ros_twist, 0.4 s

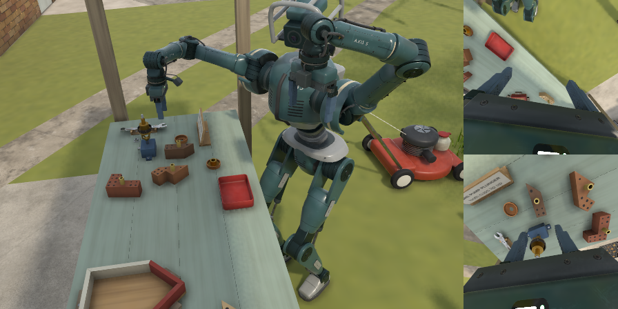R 460 -322 213, 0 0 -100, 67 75 0, 56. L 355 311 434, 0 0 -100, 0 100 0, 110. Base. Camera 1059 878 919, -50 -65 -57, -77 63 -4

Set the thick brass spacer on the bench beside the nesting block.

right_twist: {linear: {x: 0.095, y: -0.168, z: -0.001}, angular: {x: 0.00, y: 0.00, z: 0.00}}
right_gripper: {position: 0.056}
left_twist: {linear: {x: 0.000, y: 0.000, z: 0.000}, angular: {x: 0.00, y: 0.00, z: 0.00}}
left_gripper: {position: 0.110}
cmd_vel: {linear: {x: 0.000, y: 0.000}, angular: {z: 0.000}}
